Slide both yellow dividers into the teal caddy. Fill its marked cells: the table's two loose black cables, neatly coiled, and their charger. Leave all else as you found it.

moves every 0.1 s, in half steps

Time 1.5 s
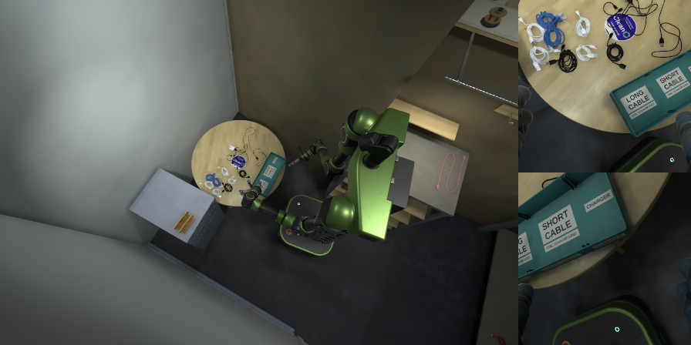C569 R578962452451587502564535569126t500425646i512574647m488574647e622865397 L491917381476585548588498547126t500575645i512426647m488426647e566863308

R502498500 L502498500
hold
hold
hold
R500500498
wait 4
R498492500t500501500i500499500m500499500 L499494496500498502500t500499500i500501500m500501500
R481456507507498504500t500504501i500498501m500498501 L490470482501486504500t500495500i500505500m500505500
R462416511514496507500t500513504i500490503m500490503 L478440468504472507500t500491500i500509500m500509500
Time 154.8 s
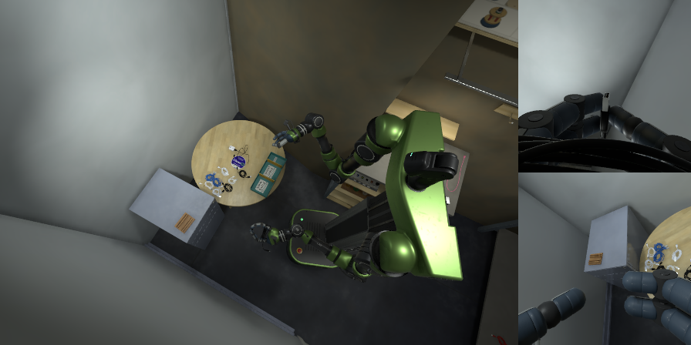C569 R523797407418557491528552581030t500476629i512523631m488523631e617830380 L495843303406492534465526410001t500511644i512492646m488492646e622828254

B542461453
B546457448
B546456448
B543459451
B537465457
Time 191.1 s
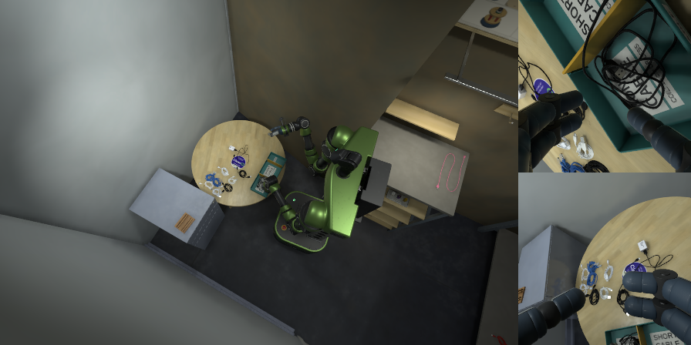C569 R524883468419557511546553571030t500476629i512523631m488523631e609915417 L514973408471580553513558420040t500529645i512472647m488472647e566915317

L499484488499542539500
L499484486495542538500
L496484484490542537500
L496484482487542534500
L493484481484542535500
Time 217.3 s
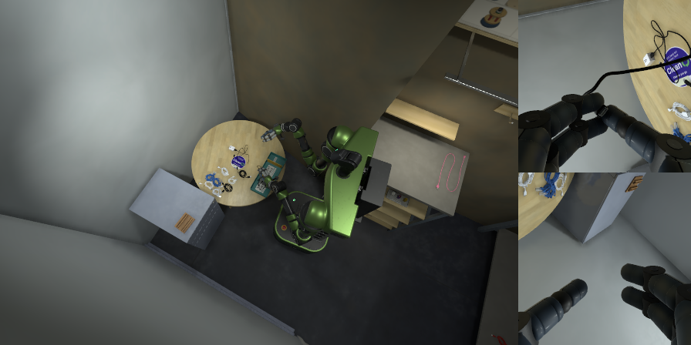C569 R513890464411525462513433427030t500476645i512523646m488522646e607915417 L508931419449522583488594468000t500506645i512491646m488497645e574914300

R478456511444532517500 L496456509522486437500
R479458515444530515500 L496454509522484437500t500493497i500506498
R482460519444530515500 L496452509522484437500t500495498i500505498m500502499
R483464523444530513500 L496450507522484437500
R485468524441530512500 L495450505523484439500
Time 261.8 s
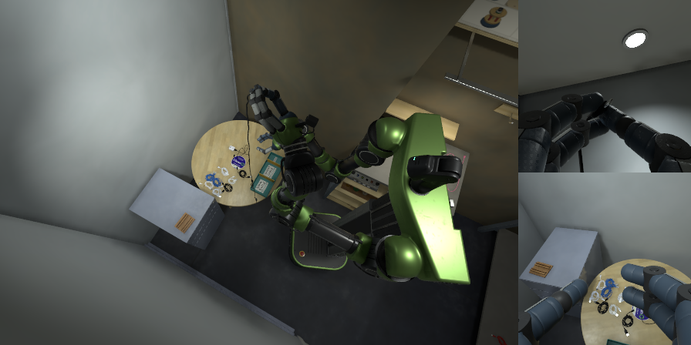C569 R506808408417554517520500598030t500476645i512523646m488523646e613829376 L501618340439433542531529591000t500504644i512490646m488499645e529736301

L449596448481454531500
L449598448481452531500t500491495i500511495m500506497
L451592450479450532500t500493497i500510496m500504498
L457586457477448532500
L467580465472446531500t500492496m500505498
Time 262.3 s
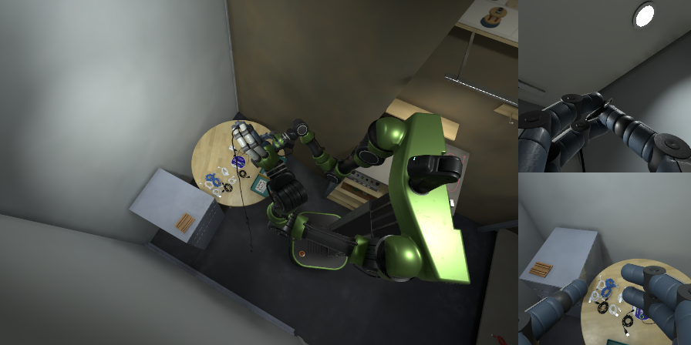C569 R506808408417554517520500598030t500476645i512523646m488523646e613829376 L490638330443425533490546588000t500504644i512490647m488498645e529758294

L475578473470444528500t500493496m500504498
L485578481467444526500
L491578488464442523500t500491496m500505498
L496576493462442523500t500490495i500512495m500506497
L501570494462440521500t500489494i500513494m500507496
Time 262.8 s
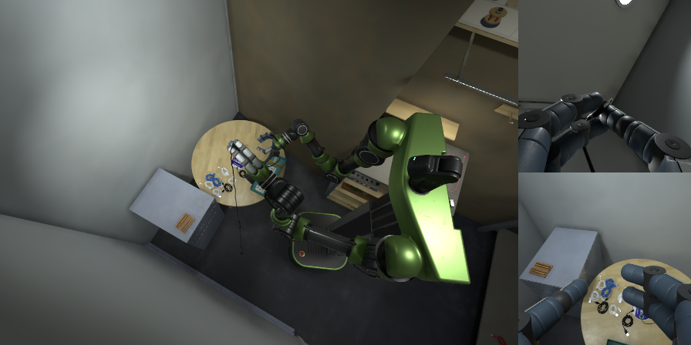C569 R506808409417554517520500598030t500476645i512523646m488523646e613829376 L486655327446421529448559562000t500504644i512490647m488498645e535774295

L501566496462440521500
L503564497462440523500t500488494i500512495
L503564497462440523500m500507497
L503566497462440523500
L503568497462440523500
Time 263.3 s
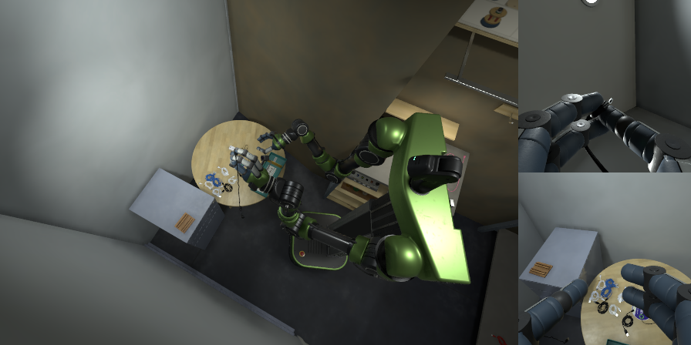C569 R506808409417554517520500598030t500476645i512523646m488523646e613829376 L486669327447420528421559516000t500504644i512490647m488499645e545787298

L503574497462440523500
L503578497462442523500
L503582497462442521500
L503582495459444518500t500491496i500510496m500506498
L503584497455446511500t500492496i500509496m500504498
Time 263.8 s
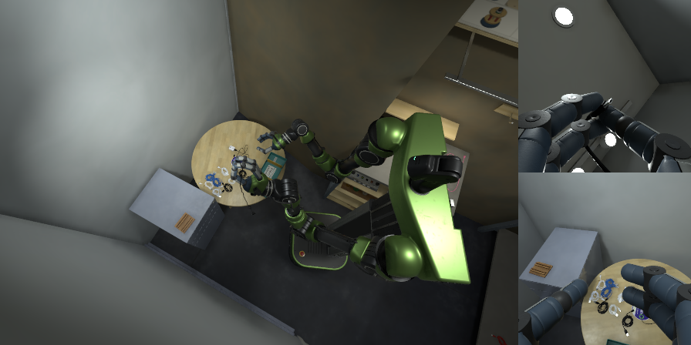C569 R506808409417554517520500598030t500476645i512523646m488523646e613829376 L486686327448420529416542466000t500504644i512490647m488499645e558802297

L505590495456450506500t500493496
L505598495456452504500t500492496
L505608495458454504500
L505616497459456501500
L509620494465466492500
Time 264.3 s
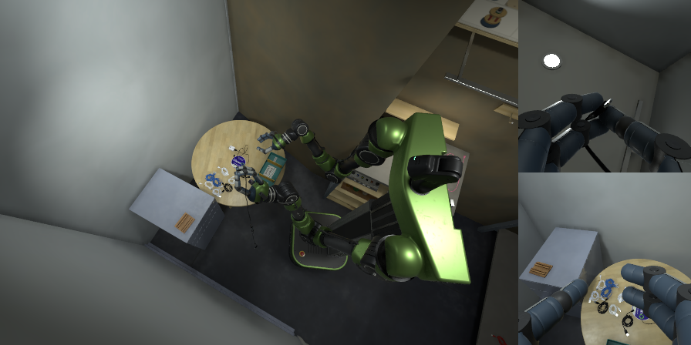C569 R506808409417554517520500598030t500476645i512523646m488523646e613829376 L486704327440427534432524431000t500504644i512490647m488498645e571814290

R505496497498500500500 L513622493473478480500
R520488487484502500500 L518624490482492467500
R536478479469502499500 L520628487490500457500
R550470470456504498500 L521632485494506450500t500491496i500510496m500505498
R556468468452504497500 L522634487496508448500t500489495i500511495m500506497
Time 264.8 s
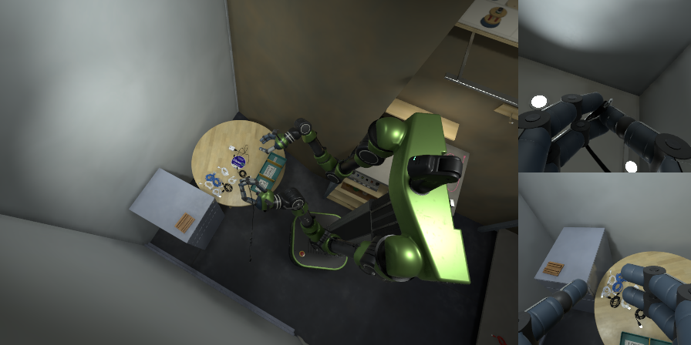C569 R510806406418556510521514597030t500476645i512523646m488523646e615829376 L488734325423450538445525420000t500504644i512490647m488498645e585823281

R556468466450504497500 L520636489496508448500t500488494i500512495m500507497
R554470469450504497500 L520636489496508450500
R554468469450504497500 L518636488496508450500
R552470469454502498500 L518628488495508452500
R538478477467502500500 L514590490496506464500
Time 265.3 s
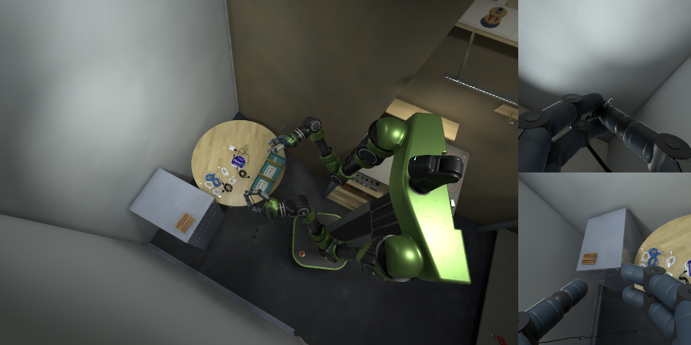C569 R522799399419558492524546585030t500476645i512523646m488523646e620830373 L492764323412481544452542423000t500504644i512490647m488499645e596827272

R522488487 L509546494
hold
Lt500493496i500509496m500504498
hold
hold
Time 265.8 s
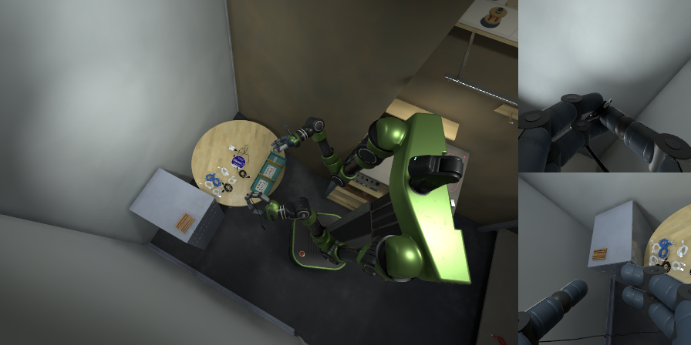C569 R524798398419557488525553581030t500476645i512523646m488523646e621830371 L492770323412490546455545423000t500504644i512490647m488499645e598828271

L503498497
hold
hold
hold
hold
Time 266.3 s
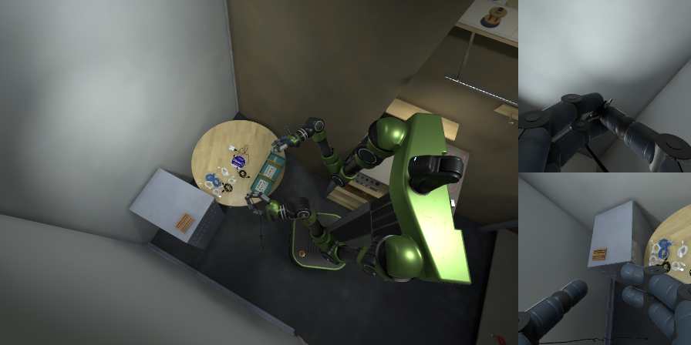C569 R524798398419557488525553581030t500476645i512523646m488523646e621830371 L492770323412490546455545423000t500504644i512490647m488499645e598828271

hold
hold
L504504491464480515500
L505512486428460527500
L508522482397446533500
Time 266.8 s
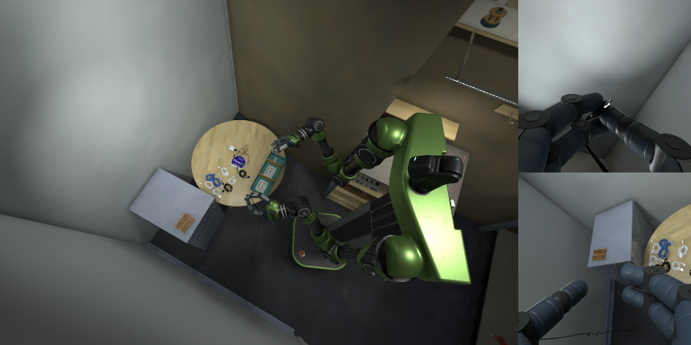C569 R524798398419557488525553581030t500476645i512523646m488523646e621830371 L492771321408491539460529413000t500504644i512490647m488499645e599828271

L512530483385446527500t500491496i500510496m500505498
L516540480382448514500t500489495i500511495m500506497
L517548477380450504500t500488494i500512495m500507496
L520556473381452493500
L522562472382454487500
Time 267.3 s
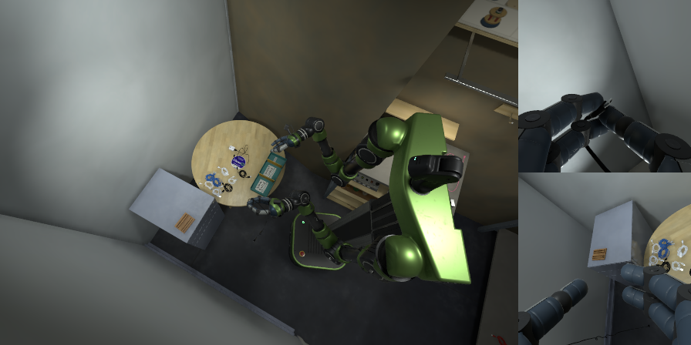C569 R524798398419557488525553581030t500476645i512523646m488523646e621830371 L495780317400502506494447416000t500504644i512490647m488499644e602829270

L526568469385454482500m500507497
L530574468386454478500
L533582467389454473500
L537588467392452470500t500490495i500511495m500506497
L541596466398450467500t500494498i500508497m500503499
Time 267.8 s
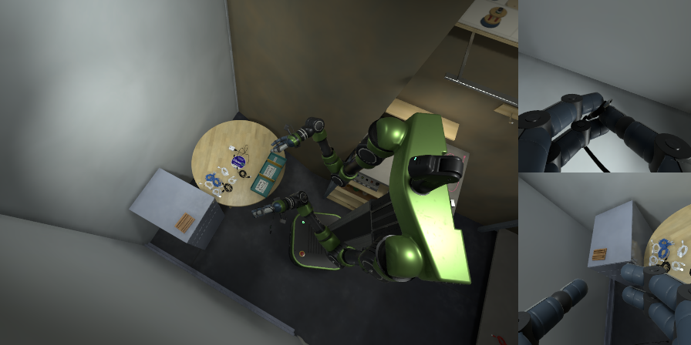C569 R524798398419557488525553581030t500476645i512523646m488523646e621830371 L501797310406508468498402482000t500504644i512490647m488499645e607829266

L545600463401448466500t500496499i500506498m500501500
L547606462407444464500t500495498
L549610464413440463500t500493497i500508497m500503499
L549614466418438458500t500492496i500510496m500505498
L550614468425434452500t500490495i500511496m500506497
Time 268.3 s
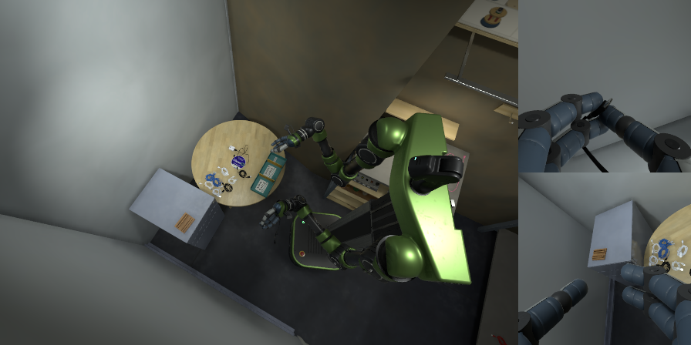C569 R524798398419557488525553581030t500476645i512523646m488523646e621830371 L510819302428495431467415541000t500504644i512490647m488498645e608830264

L548614470433432444500t500489494i500512495m500507496
L547612472444428437500t500488494i500513495m500508496
L548610476456426428500
L546608477467424421500
L545604481482424414500
